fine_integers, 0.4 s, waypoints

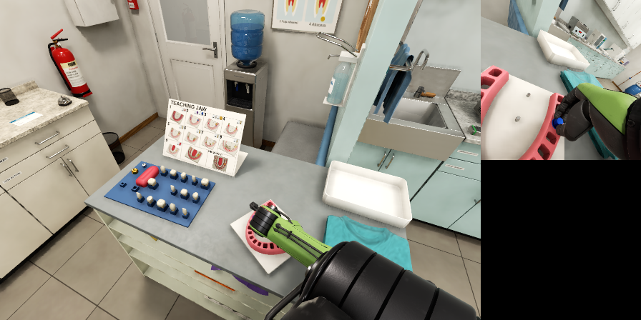R 291 -432 56, -1 1 -100, -38 -92 -1, 7, tips 9 36 123, 24 57 124, 6 59 126, -11 42 56. Base. Head -42 42. Camera 112 -56 781, 55 -50 -67, -67 -74 0
29089,-43154,5604,-30727,6093,130,744,934,3569,12329,2388,5703,12439,557,5923,12559,-1061,4237,5600,0,0,0,-7317,7324

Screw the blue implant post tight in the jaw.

29078,-43163,5804,-30718,6102,160,1110,933,3332,12344,2423,5949,12463,585,6137,12575,-1048,4197,5608,2,-2,3,-7317,7324
